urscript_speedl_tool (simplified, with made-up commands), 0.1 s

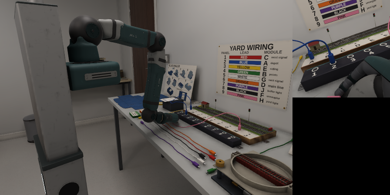R 136 405 1040, 11 53 84, 99 0 -13, 2, tips 16 34 124, 16 59 126, 6 44 73. Base. Camera 417, -1 24 97, 100 4 0

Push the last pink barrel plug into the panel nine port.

speedl(in_tool([0.119, 0.031, -0.102, -0.09, -0.15, -0.14]), a=5)
rq_move(255)
set_thumb([0.006, 0.015, -0.005])
set_index([0.005, -0.016, -0.005])
set_middle([0.000, 0.000, -0.010])
set_base([0.000, 0.000, 0.00])
